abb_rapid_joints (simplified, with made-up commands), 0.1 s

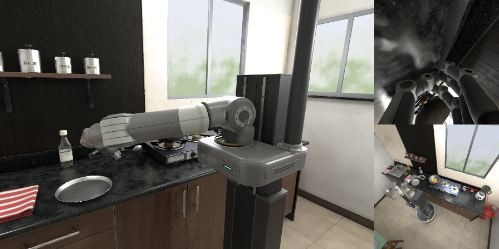R joints 13 95 -75 77 22 46 28, 304 -680 933, -55 -63 -54, 15 -71 69, 0, tips 0 -5 173, 30 4 177, 0 13 178, -30 -6 172. Torso joints 851. Base. Camera 585 495 1346, -54 -81 -21, -83 55 1
MoveAbsJ [13.4,95.1,-74.7,76.8,21.7,46.2,27.8], v10, fine, tool0;
g_MoveTo 0.0;
Set_thumb [0.0,-5.3,173.5];
Set_index [30.3,3.8,177.0];
Set_middle [0.0,12.8,177.8];
Set_ring [-30.3,-5.7,171.7];
Set_torso [851.2];
Set_base [0.0,0.0,0.0];

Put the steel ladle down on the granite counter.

MoveAbsJ [13.9,98.6,-73.9,75.7,22.8,44.1,30.5], v300, fine, tool0;
Set_thumb [0.0,10.8,165.0];
Set_index [30.3,2.1,176.3];
Set_middle [0.0,-18.7,160.7];
Set_ring [-30.3,-5.2,171.7];
Set_base [0.2,-0.1,0.0];
